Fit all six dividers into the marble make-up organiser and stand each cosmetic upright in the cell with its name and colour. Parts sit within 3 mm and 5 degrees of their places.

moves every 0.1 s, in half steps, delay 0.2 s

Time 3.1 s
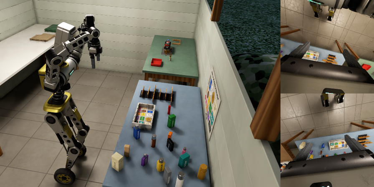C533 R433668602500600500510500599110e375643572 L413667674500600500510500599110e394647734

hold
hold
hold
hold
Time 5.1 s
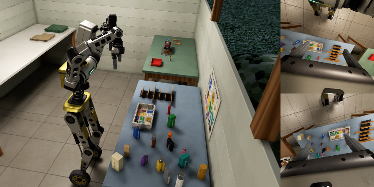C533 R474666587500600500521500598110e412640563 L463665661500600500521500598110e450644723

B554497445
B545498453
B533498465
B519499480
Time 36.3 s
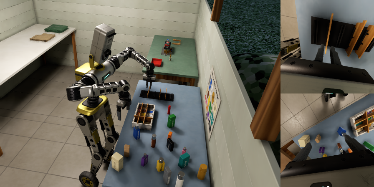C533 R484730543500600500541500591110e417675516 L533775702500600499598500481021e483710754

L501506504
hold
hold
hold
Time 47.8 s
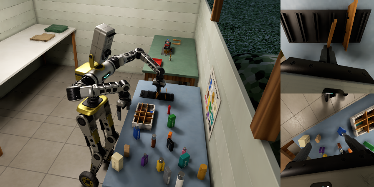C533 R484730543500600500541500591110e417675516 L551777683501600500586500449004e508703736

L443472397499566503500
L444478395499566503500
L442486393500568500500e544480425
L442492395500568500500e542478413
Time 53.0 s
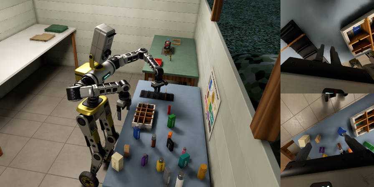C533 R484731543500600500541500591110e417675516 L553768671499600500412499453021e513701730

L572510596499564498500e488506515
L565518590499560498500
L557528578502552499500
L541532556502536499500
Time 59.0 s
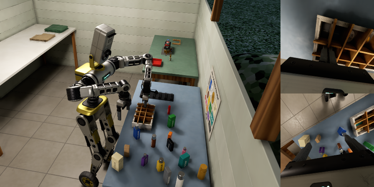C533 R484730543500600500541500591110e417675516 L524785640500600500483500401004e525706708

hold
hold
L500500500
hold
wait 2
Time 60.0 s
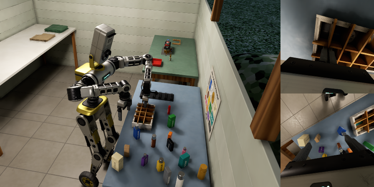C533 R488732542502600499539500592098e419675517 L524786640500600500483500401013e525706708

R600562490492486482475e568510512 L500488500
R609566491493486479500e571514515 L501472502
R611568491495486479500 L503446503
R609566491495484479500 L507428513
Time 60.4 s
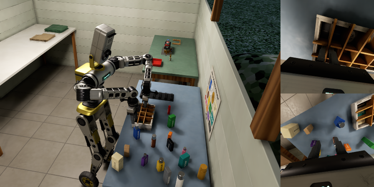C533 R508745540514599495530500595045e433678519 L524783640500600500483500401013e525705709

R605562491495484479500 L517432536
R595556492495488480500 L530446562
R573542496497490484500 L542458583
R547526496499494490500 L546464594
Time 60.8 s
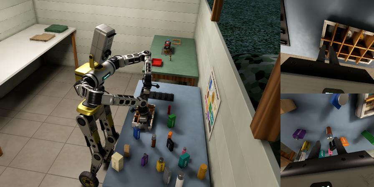C533 R530759539529596494520500598045e448687523 L528769648500600500483500401013e521700718

R525512498500496494500 L548468600
R508506499 L549470599
R502502499499500498500 L549470599e451502553
L549470599
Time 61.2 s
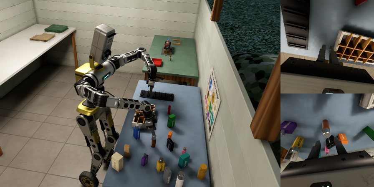C533 R537763538533594495516500599045e452690524 L538761669500600499483499401013e509701735

L549468599
L549470597
L545472592
L539474582
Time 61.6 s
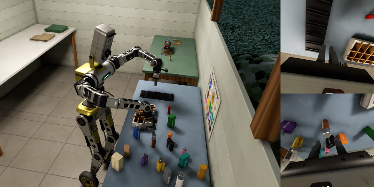C533 R537763538534594494517500599045e452690524 L549754691500600499483499401013e500702744

L529482558
L518490534
L510496516
hold
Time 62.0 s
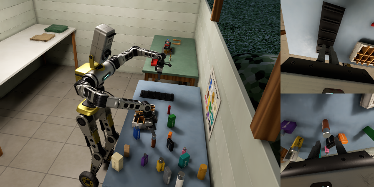C533 R537763538534594494517500599045e452690524 L555750704499600500483499401013e497703746

hold
hold
hold
R503510501
R504522501e511502507
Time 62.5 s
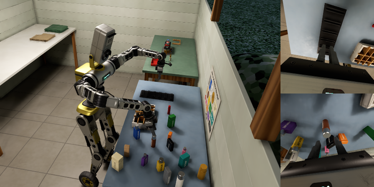C533 R537763538534594494517500599045e452690524 L556750705500600500483500401013e497703746

R504538499e513510506 L500500500
R504546501
R500544500
R500528500
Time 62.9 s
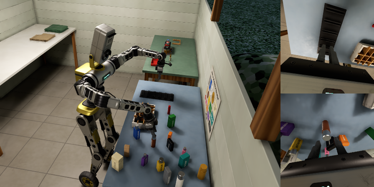C533 R538770538534594494517500599045e454693525 L556750705500600500483500401013e497703746

R500514500
hold
hold
R500500500500500500470
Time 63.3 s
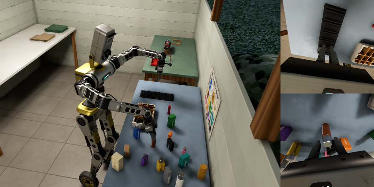C533 R538774538534594494517500599045e455695525 L556750705500600500483500401013e497703746

hold
hold
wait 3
R500486500
R499472509500498500500
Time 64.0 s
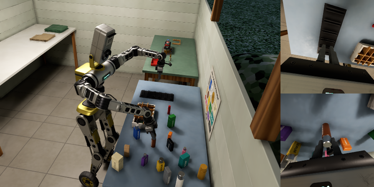C533 R538774538534594494517500599027e455695525 L556750705500600500483500401013e497703746

R493458547500490500500
R486454587500480500500
R483456616500474500500
R482460625500472500500
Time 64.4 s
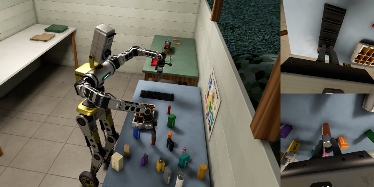C533 R537768545534594496511500599027e454690526 L556750705500600500483500401013e497703746

R480462626501470502500e522466533
R480464624501470502500e526466538
R482470623500472500500
R482478623500472500500
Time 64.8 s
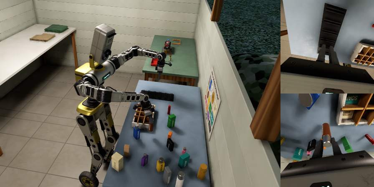C533 R533759572534594503490500599027e459683533 L556750705500600500483500401013e497703746

R480484626500470500500
R480490626502470499500
R480494626502472499500e539492563
R480498624500472500500e539496569
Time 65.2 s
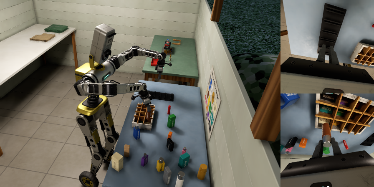C533 R528754599532594510468501595027e466680543 L556750705500600500483500401013e497703746

R482498619500472500500e535500570
R483500608502474499500
R487500579502482499500
R492500549500488500500
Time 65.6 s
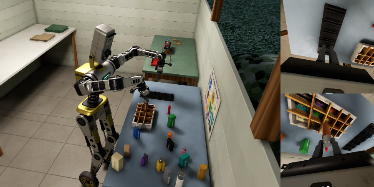C533 R524754626529594517449501586027e474680559 L556750705500600500483500401013e497703746

R498500524
R497500510
R499500503502500499500
R500498500
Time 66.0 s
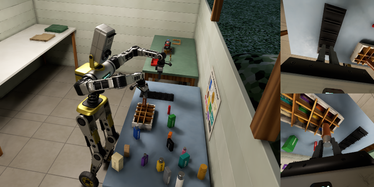C533 R522754636528594519442501582027e476681563 L556750705500600500483500401013e497703746

hold
hold
hold
R501510497498500501500
R503522497
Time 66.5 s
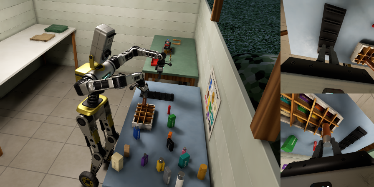C533 R522754636528594520442500582027e476681563 L556750705500600500483500401013e497703746

R504540499
R502552499
R500552500
R499546498
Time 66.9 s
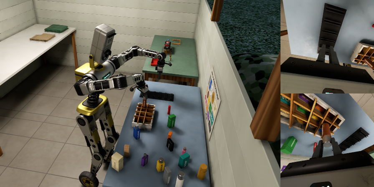C533 R523760635528594519442501582027e478685564 L556750705500600500483500401013e497703746

R500534500
R500522500
R498510501
hold
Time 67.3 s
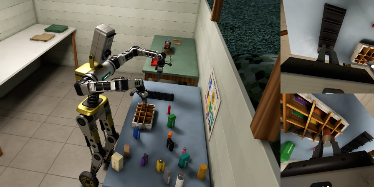C533 R523769635528594519442501582027e479689565 L556750705500600500483500401013e497703746

R500504500
hold
R500500500500500500500
hold
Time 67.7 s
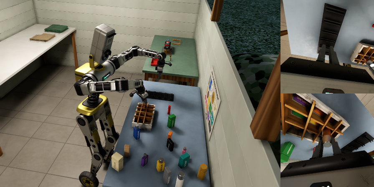C533 R523770635528594519442501582027e479689565 L556750705500600500483500401013e497703746

hold
hold
R500500500500500500510
R500502500500500500507
hold
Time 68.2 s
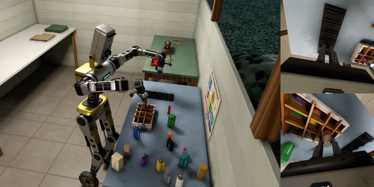C533 R523770635528594519442501582037e479689565 L556750705500600500483500401013e497703746

hold
hold
R500488500
R500472500
R499446498
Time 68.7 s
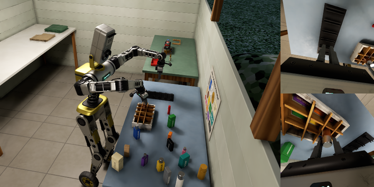C533 R523770635528594519442501582034e479688565 L556750705500600500483500401013e497703746

R497422492500502500507
R494424470500510500500
R488446443501518502500
R484472412501526502500
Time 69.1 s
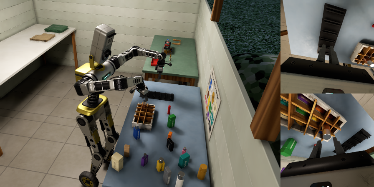C533 R522757634529594519444501583041e475681561 L556750705500600500483500401013e497703746

R478492389500534500500e450470429
R475500380500538500500
R474500378500538500500
R476502377500538500500
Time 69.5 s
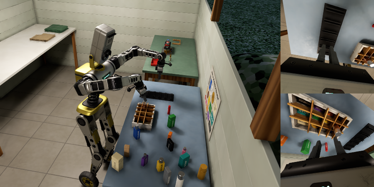C533 R518751613532594512463500593041e465675545 L556750705500600500483500401013e497703746

R476502377498540501500e435494436
R474504378499540503500e431496442
R475504380501538502500e428502445
R478512387500534500500
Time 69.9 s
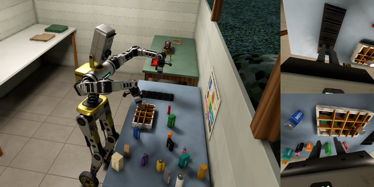C533 R513752586534594503492500600041e450674530 L556750705500600500483500401013e497703746

R480524399498530501500
R484530429498522501500
R491530463500514500500
R497520484e496522489
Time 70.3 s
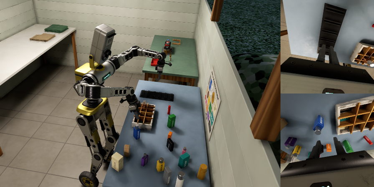C533 R508755563534594495517500599041e438678521 L556750705500600500483500401013e497703746

R499510492e499522490
Re501512496
hold
hold
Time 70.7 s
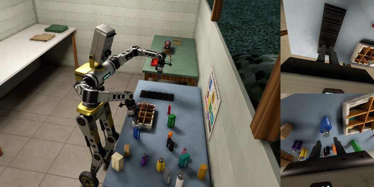C533 R507759559533594493521500598041e438682519 L556750705500600500483500401013e497703746

hold
hold
R500510500500504500500
R503522501
R503538501498504501500
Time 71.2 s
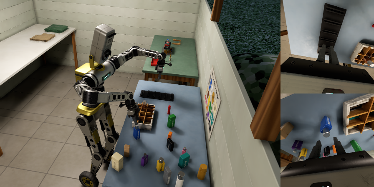C533 R507759559534594493521500598041e438682519 L556750705500600500483500401013e497703746

R502548499498504501500
R500542500
R500528500
R500512500
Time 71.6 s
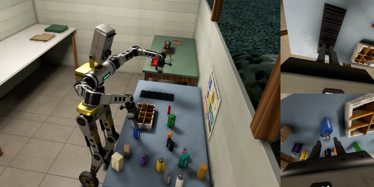C533 R508768559533594491524501597041e442686520 L556750705500600500483500401013e497703746

R500504500
hold
R500500500500500500470
hold
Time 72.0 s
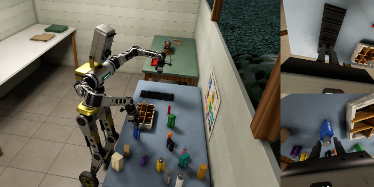C533 R508770559533594491524501597041e443687520 L556750705500600500483500401013e497703746

hold
hold
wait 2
R500484500
R502466506
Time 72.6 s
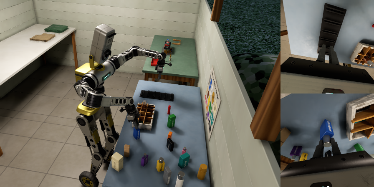C533 R508770559533594491524501597024e443687520 L556750705500600500483500401013e497703746

R512444534500490500500
R525430565500478500500
R535426587500470500500
R539428601502466499500e547462549
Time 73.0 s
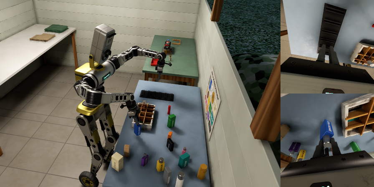C533 R510759567533594494516501599024e444682523 L556750705500600500483500401013e497703746

R540442609502462499500e554470557
R542454615499462498500e559482560
R543462616500462500500e562494563
R542464615502460499500e559500566
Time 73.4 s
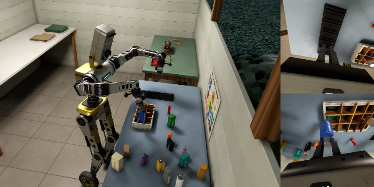C533 R519746590534594503489501599024e456675535 L556750705500600500483500401013e497703746

R542466615502460499500e554502570
R542466615502462499500
R540470609502464499500
R534476598502466499500
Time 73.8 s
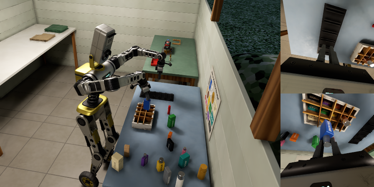C533 R528739615531594514460500592024e469676551 L556750705500600500483500401013e497703746

R526486574499474498500
R516494547499484498500
R510498522502492499500
R505498509
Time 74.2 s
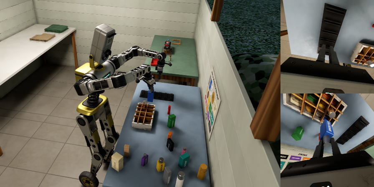C533 R534735632528594519443500582024e476679564 L556750705500600500483500401013e497703746

hold
hold
hold
hold
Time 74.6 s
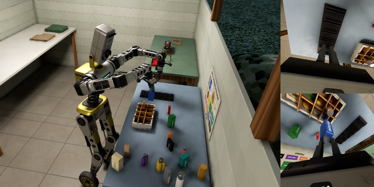C533 R535735633527594521442499581024e476680565 L556750705500600500483500401013e497703746

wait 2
R499512498498496501500
R501530497497494499500
R502558499
R500578500e511528500
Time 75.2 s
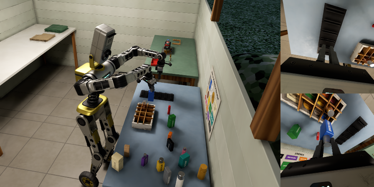C533 R535738633527594520440500580024e477681564 L556750705500600500483500401013e497703746

R498584501e511532502
R499580498e511534502
R499572498e510534503
R500560500e508528506
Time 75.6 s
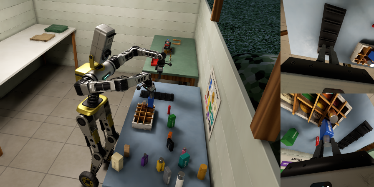C533 R535756633527594520440500580024e479688565 L556750705500600500483500401013e497703746

R500544500
R500526500
R498512501
L500500500
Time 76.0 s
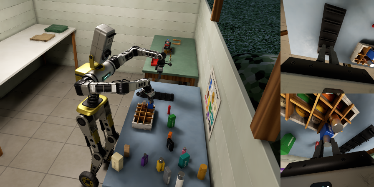C533 R535766633527594520440500580024e480693565 L556750705500600500483500401013e497703746

hold
hold
R500500500
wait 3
R500502500500500500510
R500504500500500500507
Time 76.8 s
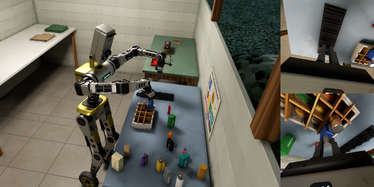C533 R535766633527594520440500580024e480693565 L556750705500600500483500401013e497703746

hold
hold
hold
hold
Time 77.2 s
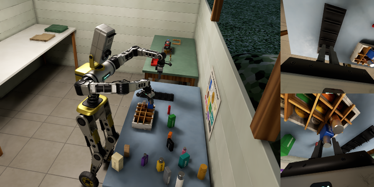C533 R535767633527594520440500580031e480694565 L556750705500600500483500401013e497703746

R500494500
R500480500
R499460496
R497436491501502502500
R489432474499508503531
R478454442497516503500
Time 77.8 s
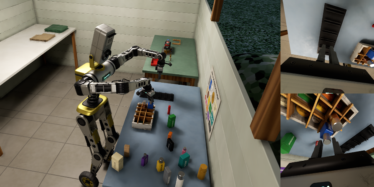C533 R535760632527594520440500580031e479689564 L556750705500600500483500401013e497703746

R465480413498522505500
R458496392496526508500e457474424
R455504382496528508500e448474423
R454508380496530508500
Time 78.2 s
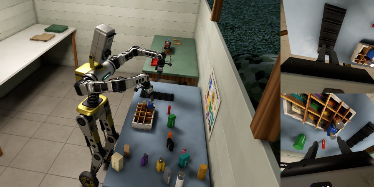C533 R529752618527595515451500587062e472682551 L556750705500600500483500401013e497703746

R452510381497532510500
R452510381497532510500
R452510381497530510500
R452508381499530509500e426500439
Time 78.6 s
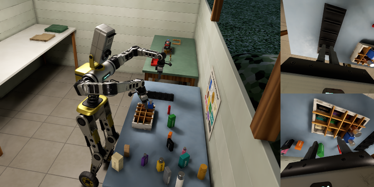C533 R519753592524597507472500596062e458680534 L556750705500600500483500401013e497703746

R452508381499530509500e424502446
R452508381499530509500e423508450
R453508383499530509500
R453508383499530509500
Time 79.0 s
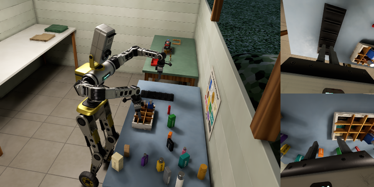C533 R508755566519598502495499600062e441681521 L556750705500600500483500401013e497703746

R453506383499530509500
R453506383501530508500
R453508383501530508500
R451508384501532510500
